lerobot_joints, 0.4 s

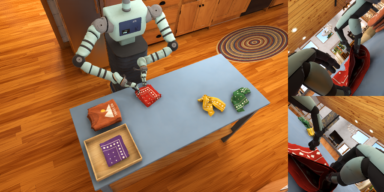R joints 51 61 -78 106 -43 -25 126, 513 -124 889, 47 40 -79, 60 51 61, 0, tips 13 30 106, 20 42 106, 3 42 106. L joints 56 24 -89 103 -5 -90 126, 466 -53 878, 64 -20 -74, -71 23 -67, 41, tips 12 -13 105, 18 -66 105, 3 -67 106. Torso joints 279. Base. Camera 1304 -494 2098, -50 27 -82, 43 90 3
{"right_j1.pos": 50.7, "right_j2.pos": 61.1, "right_j3.pos": -77.9, "right_j4.pos": 106.1, "right_j5.pos": -43.5, "right_j6.pos": -25.2, "right_j7.pos": 126.4, "right_grip.pos": 0, "right_thumb_x.pos": 13.1, "right_thumb_y.pos": 30.2, "right_thumb_z.pos": 105.6, "right_index_x.pos": 19.6, "right_index_y.pos": 42.4, "right_index_z.pos": 105.6, "right_middle_x.pos": 3.3, "right_middle_y.pos": 42.4, "right_middle_z.pos": 106.0, "left_j1.pos": 56.3, "left_j2.pos": 24.1, "left_j3.pos": -88.5, "left_j4.pos": 102.8, "left_j5.pos": -4.8, "left_j6.pos": -90.0, "left_j7.pos": 126.2, "left_grip.pos": 51, "left_thumb_x.pos": 12.3, "left_thumb_y.pos": -12.7, "left_thumb_z.pos": 104.8, "left_index_x.pos": 17.9, "left_index_y.pos": -66.4, "left_index_z.pos": 105.4, "left_middle_x.pos": 3.2, "left_middle_y.pos": -66.8, "left_middle_z.pos": 105.6, "t1.pos": 279.3, "forward.pos": 0.0, "left.pos": 0.0, "turn_left.pos": 0.0}

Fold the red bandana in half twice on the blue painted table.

{"right_j1.pos": 48.6, "right_j2.pos": 61.9, "right_j3.pos": -72.4, "right_j4.pos": 104.5, "right_j5.pos": -54.9, "right_j6.pos": -14.4, "right_j7.pos": 130.5, "right_grip.pos": 0, "right_thumb_x.pos": 14.1, "right_thumb_y.pos": 47.2, "right_thumb_z.pos": 99.7, "right_index_x.pos": 17.3, "right_index_y.pos": 32.6, "right_index_z.pos": 102.3, "right_middle_x.pos": 4.2, "right_middle_y.pos": 36.9, "right_middle_z.pos": 103.1, "left_j1.pos": 56.5, "left_j2.pos": 21.6, "left_j3.pos": -87.9, "left_j4.pos": 100.4, "left_j5.pos": -2.9, "left_j6.pos": -92.5, "left_j7.pos": 127.0, "left_grip.pos": 51, "left_thumb_x.pos": 12.4, "left_thumb_y.pos": -12.5, "left_thumb_z.pos": 104.8, "left_index_x.pos": 17.9, "left_index_y.pos": -66.6, "left_index_z.pos": 105.4, "left_middle_x.pos": 3.2, "left_middle_y.pos": -66.8, "left_middle_z.pos": 105.5, "t1.pos": 278.9, "forward.pos": -0.2, "left.pos": 0.0, "turn_left.pos": 0.0}
